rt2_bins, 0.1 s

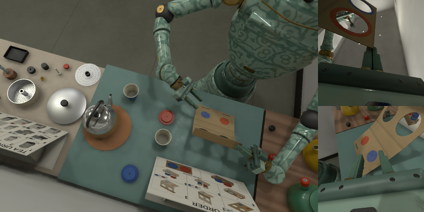R 450 -134 105, 6 92 -39, 99 -3 10, 36. L 557 97 172, 2 -95 32, 84 19 51, 1. Base. Camera 862 -143 1019, -31 -14 -94, -53 85 5

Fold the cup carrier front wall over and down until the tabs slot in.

0 132 125 126 119 131 138 171 128 128 128 128 128 128 253 128 128 128
